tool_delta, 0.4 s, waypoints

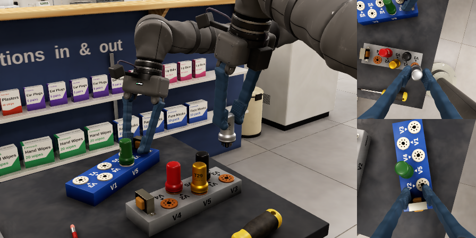R -103 360 802, -18 94 -30, -86 0 51, 27. L 88 247 673, -15 97 20, 78 0 63, 24. Camera 407, -1 35 94, 100 2 0

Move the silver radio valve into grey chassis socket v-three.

R491500517500499500473 L489499544499501500476
